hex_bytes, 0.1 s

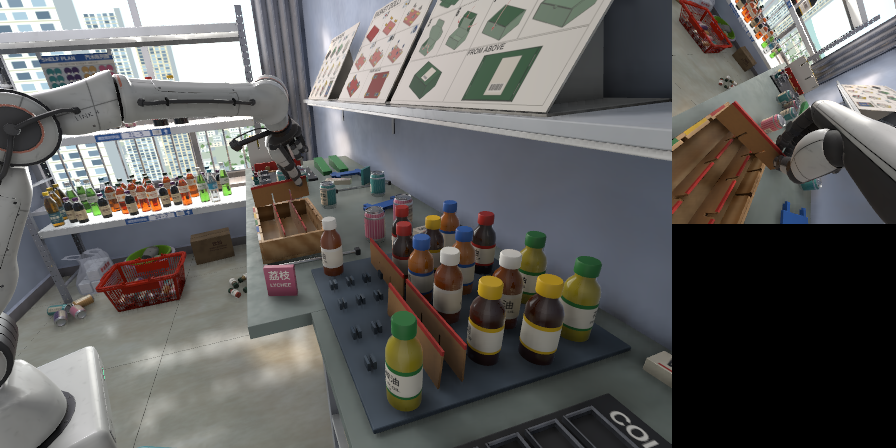R -136 240 929, 30 92 25, -35 -13 93, 0, tips 21 56 176, 34 75 177, 9 74 177, -14 60 79, -31 59 72. Base. Camera 1219, -3 39 92, 100 8 0

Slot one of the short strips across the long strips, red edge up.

8077FF8187F68107FBFFF800800800800800800800800800800800800800800800800800800
